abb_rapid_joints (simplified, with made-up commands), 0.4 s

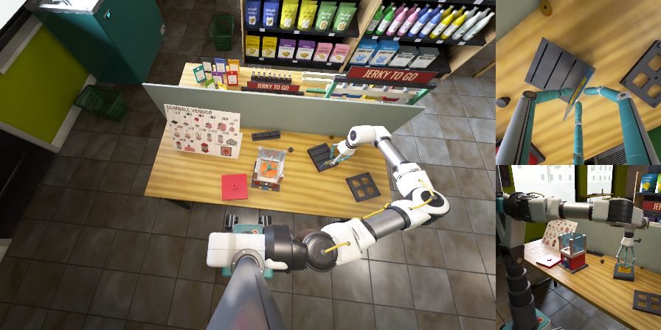R joints 97 74 -115 81 -86 71 -16, 499 -497 106, 0 0 -100, -92 -38 0, 27, tips 0 -21 200, 17 10 199, -17 10 200. Torso joints 366. Base. Camera 58 -10 1125, 36 2 -93, 3 -100 -1
MoveAbsJ [97.2,73.6,-114.6,81.3,-85.9,71.2,-15.8], v10, fine, tool0;
g_MoveTo 27.5;
Set_thumb [0.0,-20.6,199.6];
Set_index [17.1,9.9,199.3];
Set_middle [-17.2,10.2,199.6];
Set_torso [365.7];
Set_base [0.0,0.0,0.0];

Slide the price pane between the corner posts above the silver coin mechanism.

MoveAbsJ [97.2,73.6,-114.6,81.4,-85.9,71.1,-15.7], v10, fine, tool0;
g_MoveTo 17.6;
Set_thumb [0.0,-15.6,199.6];
Set_index [13.1,7.9,199.3];
Set_middle [-13.2,7.2,199.6];
